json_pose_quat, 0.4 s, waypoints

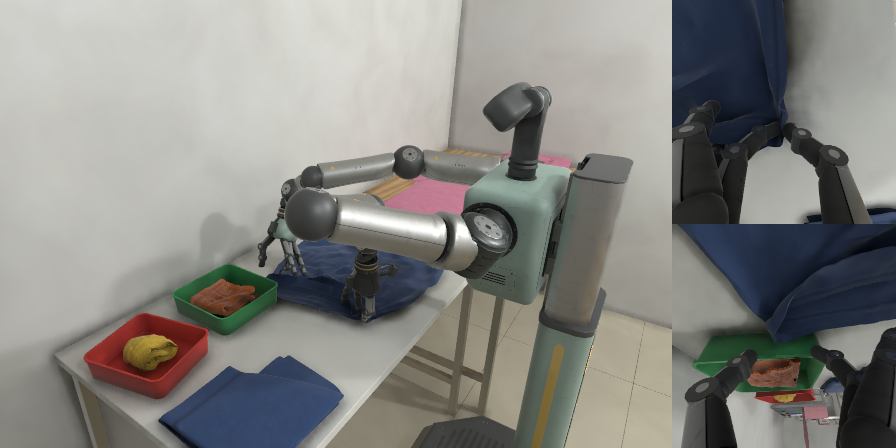R 670 210 80, 1 47 -88, -100 0 -1, 61, tips 0 -40 145, 23 103 129, 0 38 146, -23 101 131. L 351 208 32, 5 -3 -100, -84 54 -5, 0, tips 0 7 146, 23 -78 145, 0 -10 148, -23 -78 145. Base. Camera -181 1097 764, 52 -75 -41, -82 -57 0
{"right": {"position": [0.670, 0.210, 0.080], "rotation": [0.176, -0.685, 0.687, 0.169], "gripper": 0.061, "thumb": [0.000, -0.040, 0.145], "index": [0.023, 0.103, 0.129], "middle": [0.000, 0.038, 0.146], "ring": [-0.023, 0.101, 0.131]}, "left": {"position": [0.351, 0.208, 0.032], "rotation": [0.014, -0.481, 0.876, -0.023], "gripper": 0.000, "thumb": [0.000, 0.007, 0.146], "index": [0.023, -0.078, 0.145], "middle": [0.000, -0.010, 0.148], "ring": [-0.023, -0.078, 0.145]}, "base": [0.000, 0.000, 0.000]}

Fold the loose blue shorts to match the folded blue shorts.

{"right": {"position": [0.658, 0.204, 0.081], "rotation": [0.161, -0.640, 0.736, 0.148], "gripper": 0.052, "thumb": [0.000, -0.036, 0.145], "middle": [0.000, 0.034, 0.146], "ring": [-0.023, 0.104, 0.128]}, "left": {"thumb": [0.000, -0.020, 0.129], "middle": [0.000, 0.030, 0.121]}}
